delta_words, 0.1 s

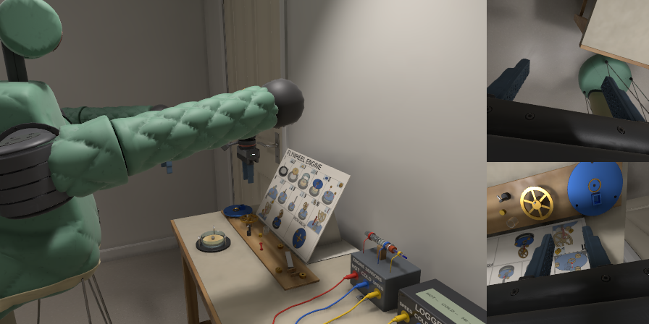R -1 439 1379, 0 100 0, -35 0 94, 40. L -329 402 1459, 0 100 0, 40 0 -92, 100. Base. Camera 615, -1 26 97, 100 5 0

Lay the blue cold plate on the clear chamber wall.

R left 15 down 37 away 33 cw 1 L right 0 B500500500
